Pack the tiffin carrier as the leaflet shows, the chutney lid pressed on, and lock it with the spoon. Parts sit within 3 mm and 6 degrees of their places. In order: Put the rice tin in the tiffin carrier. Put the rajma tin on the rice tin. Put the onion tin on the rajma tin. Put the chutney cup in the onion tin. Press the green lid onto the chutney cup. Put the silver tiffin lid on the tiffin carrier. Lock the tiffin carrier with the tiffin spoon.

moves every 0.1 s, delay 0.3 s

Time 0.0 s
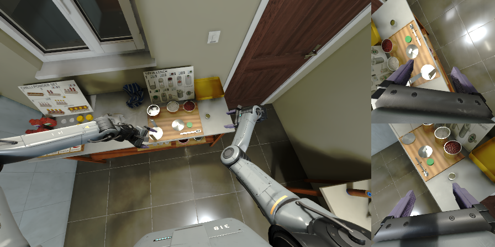C568 R569697333439578517525498597094e550633260 L446681295539591510456528415094e380565250

hold
B501499503
B503496511
B505493521
B507489532
B510486542
B513483551
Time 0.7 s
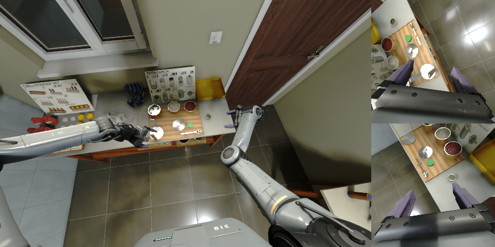C567 R566700340439578516524498597094e549636267 L444685300539591511457528414094e378568255

B515481558
B517479565
B518477571
B519476574
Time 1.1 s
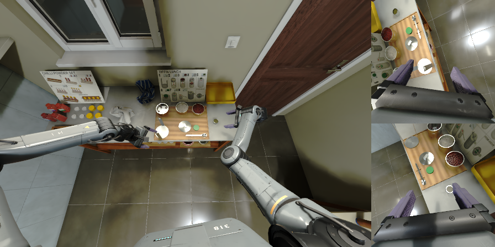C568 R565699344439578514520498598094e551635268 L445684299539591512461529413094e381567253

B519475577
B520475578
B520475578
B520475576
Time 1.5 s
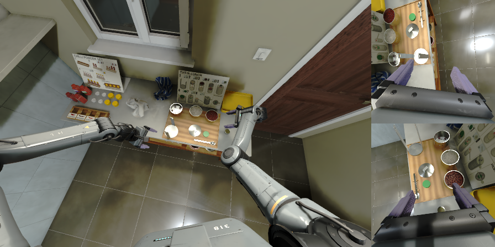C567 R564693344439578514520498598094e550629269 L444678298539591512461529413094e380561250

B519476573
B517478568
B515480561
B513482554
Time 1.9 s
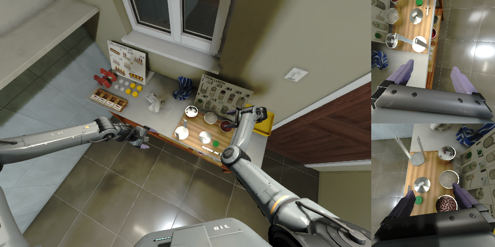C568 R564700343439578513519499598094e550636269 L444684297539591512461529412094e380568249

B512485546
B509488537
B506491527
B504495516
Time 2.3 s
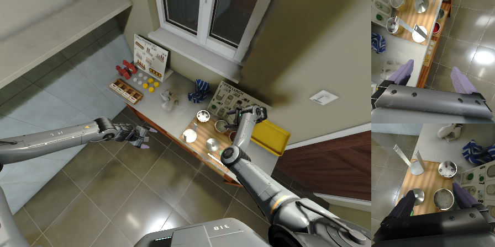C568 R569701340439578515522498598094e553637264 L447686297539591511459529414094e382569252

hold
hold
hold
hold
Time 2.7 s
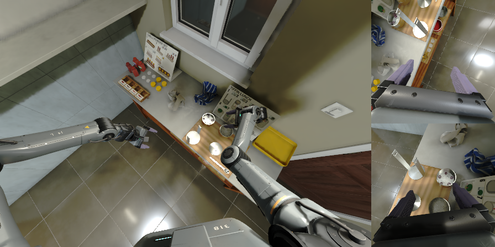C568 R572702338439578517525498597094e553639265 L449687300539591510456528415094e383571255

hold
R500501500 L500501500
R500505500e500505500 L500505500e500505500
R500512500e500513500 L500512500e500512500
R500520499e500519500 L500520499e500519500
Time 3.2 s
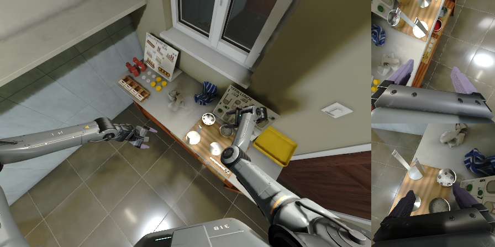C568 R572703338439578517525498597094e553639265 L449687300539591510456528415094e383571255

R500525500e500520501 L500525500e501524501
R500525500e500520502 L500526500e501524501
R500523500e500520501 L500522500e500522500
R501520500e500520500 L500519500e499520499
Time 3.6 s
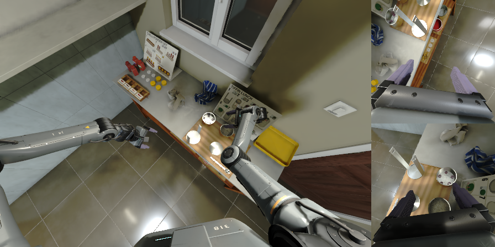C569 R569705336439578517525498597094e551641263 L447690297539591510456528415094e381574253

R500519500e500520500 L500519500e500519500
R500519500e500520500 L500519500e500519500
R500519500e500520499 L500519500e500519500
R500515501e500521498 L500515500e499517499
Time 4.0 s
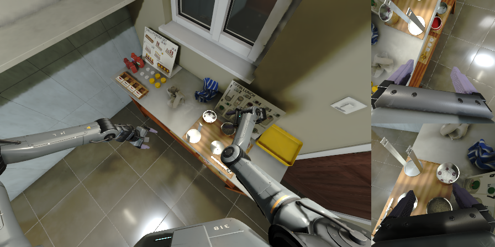C568 R571704336439578517525498597094e552637263 L448688298539591510456528415094e382571254

R500508500e500516498 L500508500e498510498
hold
hold
hold
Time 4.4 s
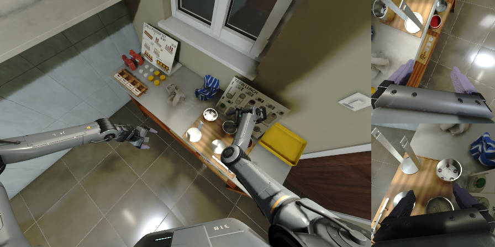C568 R569701337439578517525498597094e551637264 L446686299539591510456528415094e380569254

hold
hold
Re497501498
Re494502495
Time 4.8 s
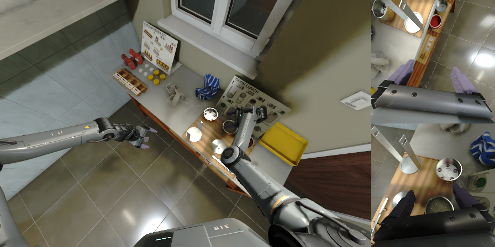C568 R571698338439578517524498597094e553635264 L449683298539591510456528415094e383566253

Re492502495 L500500500
Re492502495
hold
Re493500497
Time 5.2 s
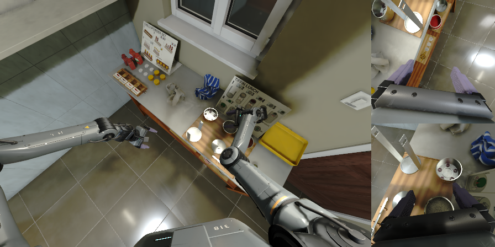C568 R571698338439578516524499597094e551635263 L449683298539591510456528415094e383566253

hold
hold
Re496500500
hold
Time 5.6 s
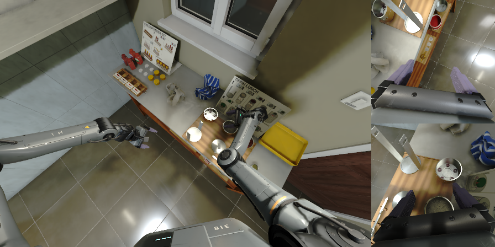C568 R571699337439578517525499597094e549635261 L449683299539591510456528415094e383566254

hold
hold
Re500497504
R502501500502499498460
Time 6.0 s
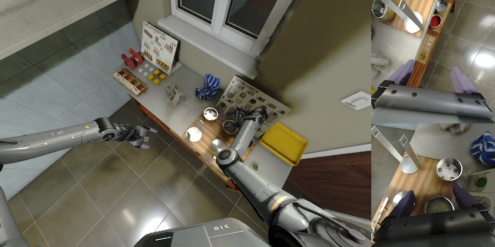C568 R571698338439578517524498597094e548635261 L449683298539591510456528415094e383566253

R505502497505498494460
R509503496510495489460
R511505496514491484500
R513505497516488480460
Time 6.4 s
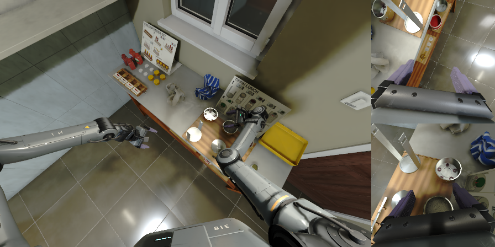C568 R573699337444581520522492597093e547636260 L449683299539591510456528415094e383567254

R513504497516486479460e504516471
R513504497515484478464e514518468
R513504497514482478500e519518464
R510503497512481479500e524516463
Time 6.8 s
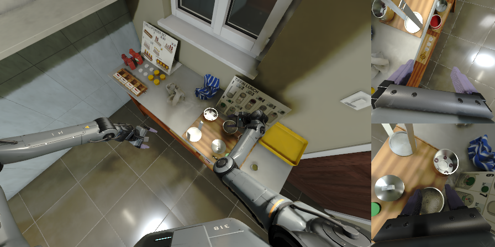C568 R578701336465588531496466594045e546641250 L448683298539591510456528415094e383566253

R509502498511481479500
R510503498509479479500
R510503497507478479500
R509503497506477480500
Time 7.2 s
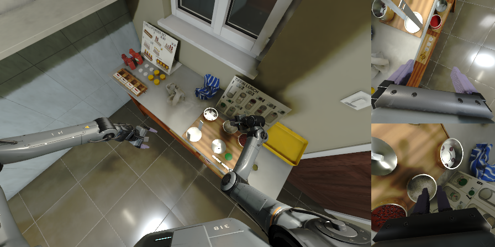C568 R582702335482590539462457582022e557648234 L449683298539591510456528415094e383566253

R509504496505476481500
R510503496504475482500
R510504496502474484500
R510505496501473485500
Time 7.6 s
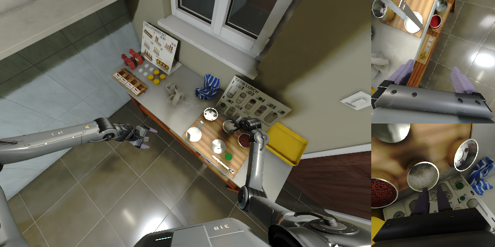C568 R586703334496590544425469558022e576650222 L449683298539591510456528415094e383566253

R511506496501473486500
R514509495500475487500
R517513494500479489500
R517516496500485493500
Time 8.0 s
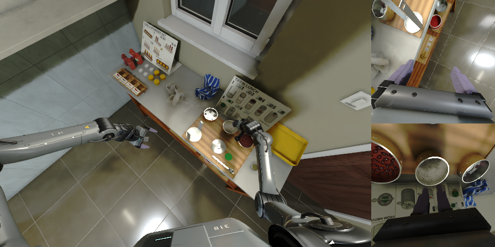C568 R591705332499589545403488521022e591647220 L449683298539591510456528415094e383566253

R512517500500493497500
R506514502
hold
R501502500
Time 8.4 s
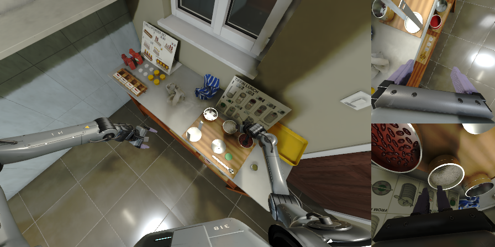C568 R598712331499589545400500498022e600644220 L449683298539591510456528415094e383566253

hold
hold
hold
R502506503
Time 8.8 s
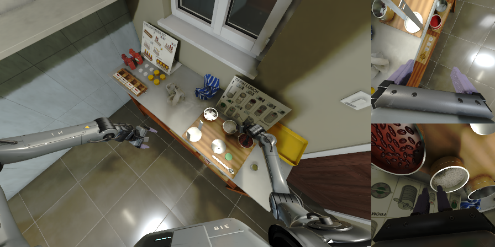C568 R598714331499589545400500499022e600644220 L449683298539591510456528415094e383566253

R503513506
R503517509
R503519509
R502517508
R500513507
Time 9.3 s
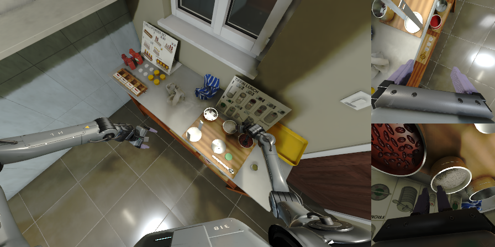C568 R599718333499589545400500499022e600644224 L449683298539591510456528415094e383566253

R500507504
hold
hold
R500500500
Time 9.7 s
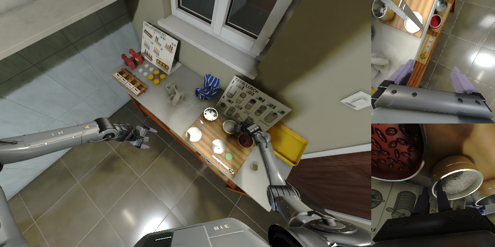C568 R599724336499589545400500499022e599644228 L449683298539591510456528415094e383566253

hold
hold
hold
R500500500500500500478
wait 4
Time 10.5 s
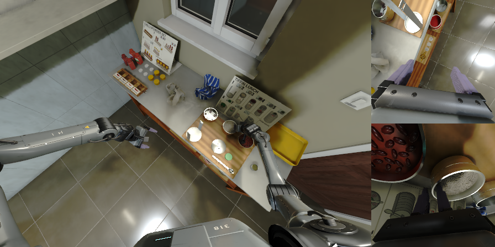C568 R600725336499589545400500499022e599644228 L449683298539591510456528415094e383566253

hold
R500495500
R500486500
R496473500
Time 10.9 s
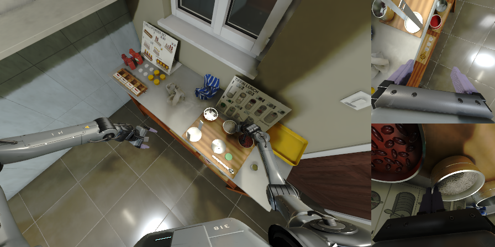C568 R600725336500589545400500499005e599644228 L449683298539591510456528415094e383566253

R489462498
R480458495
R474458493
R469461492
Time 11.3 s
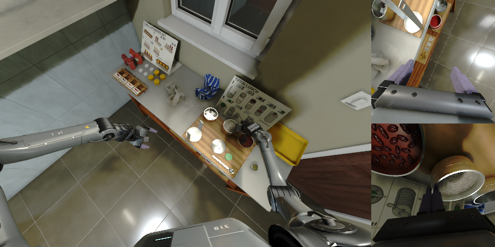C568 R597714335500589545400501499005e599644225 L449683298539591510456528415094e383566253

R465463492
R462465491
R461466490
R460468490
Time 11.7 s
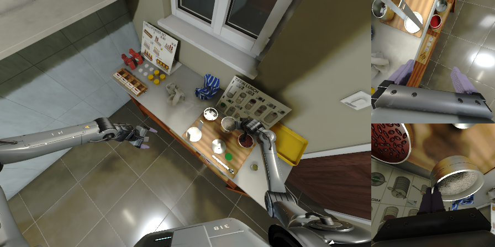C568 R587699332500589545400501499005e593646220 L449683298539591510456528415094e383566253

R458470490
R456472489
R455474489
R454478488
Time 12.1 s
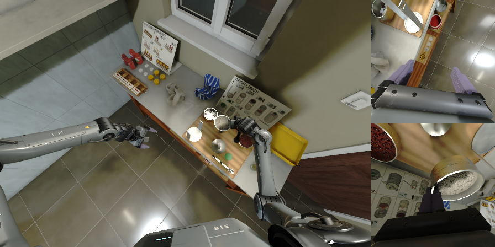C568 R568683327500589545400501499005e582649219 L449683298539591510456528415094e383566253

R453482488
R456490489
R462501491
R473510493
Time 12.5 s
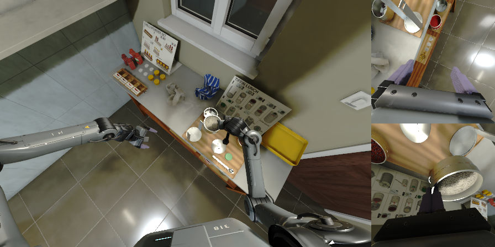C568 R550674322500589545400501499005e577650219 L449683298539591510456528415094e383566253

R486515496
R495513499
R498506500
hold
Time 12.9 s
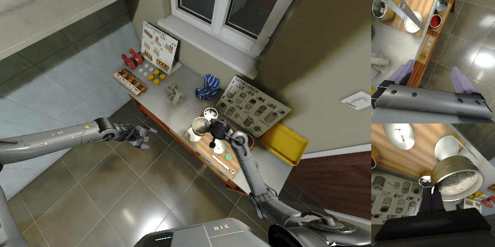C568 R536677318500589545400501499005e586648225 L449683298539591510456528415094e383566253

R500500500
hold
hold
hold
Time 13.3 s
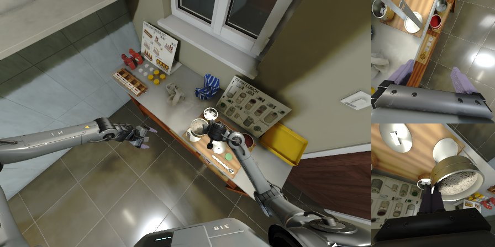C568 R535679318500589545400500499005e588647225 L449683298539591510456528415094e383566253

hold
R499507501500499502500
R498517503
R496523505
R493524508e519490523
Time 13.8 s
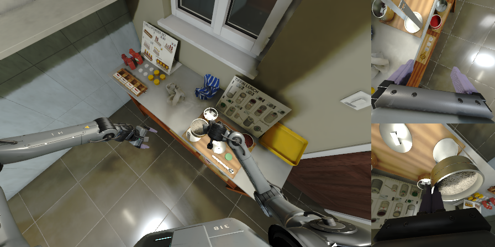C568 R535679318499589545400500498005e589647225 L449683298539591510456528415094e383566253

R491525509
R490526510
R491529508
R494531505
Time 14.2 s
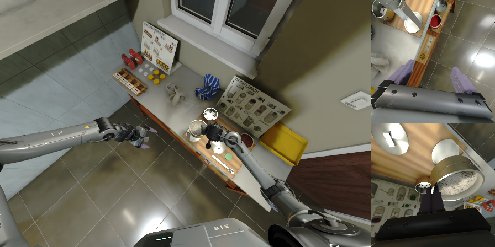C568 R533690321499589545400499498005e597643235 L449683298539591510456528415094e383566253

R497534502
R499535500
R500535500
R499533500
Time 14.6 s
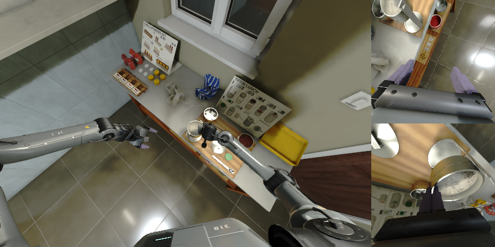C568 R530703324499589545400499498005e599640242 L449683298539591510456528415094e383566253

R499527500
R499519499
R499512500
R499507500
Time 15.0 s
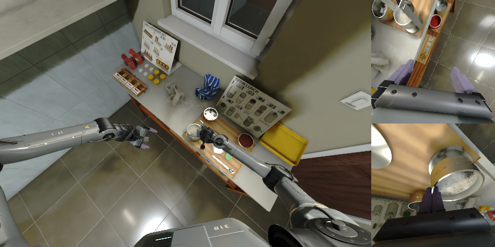C568 R530719324499589545400499498005e596640245 L449683298539591510456528415094e383566253

R500503500e500499503
hold
hold
hold
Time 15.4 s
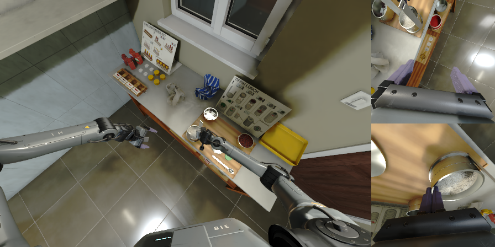C568 R530724324498589545400499498005e595640246 L449683298539591510456528415094e383566253

hold
R500501499500500500517
hold
hold
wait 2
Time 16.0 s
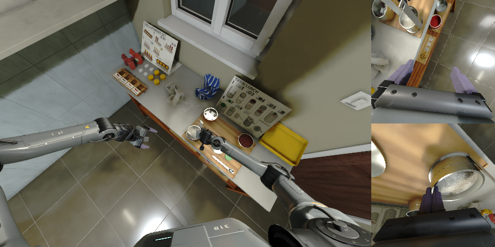C568 R530724324498589545400499498005e595640246 L449683299539591510456528415094e383566253

hold
R500495500
R500487500
R505483500
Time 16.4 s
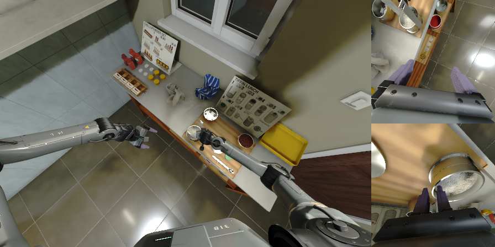C568 R530724323498589545400499498022e595640246 L449683298539591510456528415094e383566253

R513483498
R525485494
R537488490
R546490489e535487481
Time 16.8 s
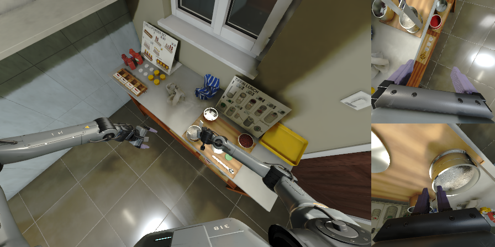C568 R533717323498589545400499498022e599639244 L449683298539591510456528415094e383566253

R550492488499500500500e536483482
R550494488
R549496488
R550497488
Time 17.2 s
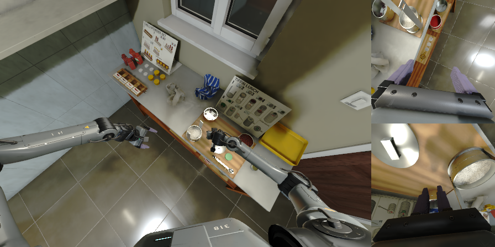C568 R554712318498590544400499498022e614634236 L449683298539591510456528415094e383566253

R550498489500501500500
R550498489
R550499488499500499500e527469492
R550499488e525468494
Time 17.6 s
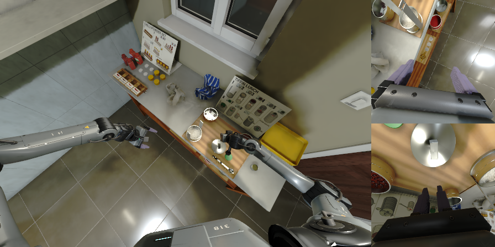C568 R576711313498590544400499499022e628624228 L449683298539591510456528415094e383566253

R550499489500501500500e523468494
R550501489
R550502489499500500500
R549502490
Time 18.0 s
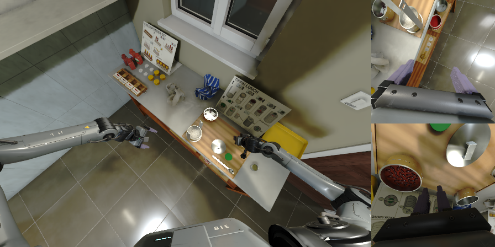C568 R598711307499590544400500500022e639610224 L449683299539591510456528415094e383567254

R547503490
R539504492
R527505496
R515505499
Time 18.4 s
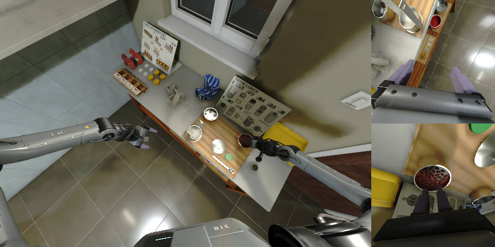C568 R617711304499590543400499499022e645598224 L449683298539591510456528415094e383566253

hold
hold
hold
R500500500
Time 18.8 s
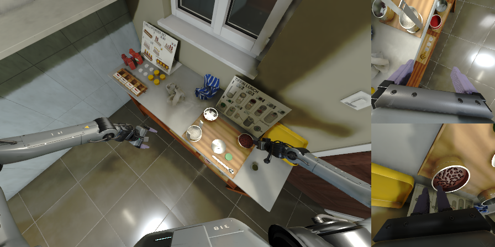C568 R625713303499590543400499499022e646596224 L449683298539591510456528415094e383566253

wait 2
R500507504
R500514507
R499519509
R500520509
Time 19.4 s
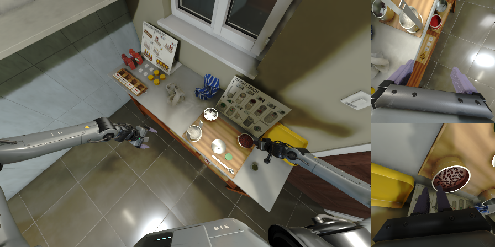C568 R625715304499590543400500499022e645598224 L449683298539591510456528415094e383566253

R500517508
R499513507
R499508504
hold
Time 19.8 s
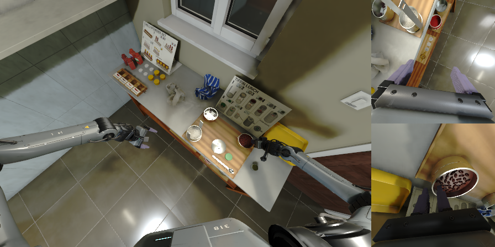C568 R625722308499590543400500499022e640607224 L449683298539591510456528415094e383566253

hold
hold
hold
R500500500500500500478
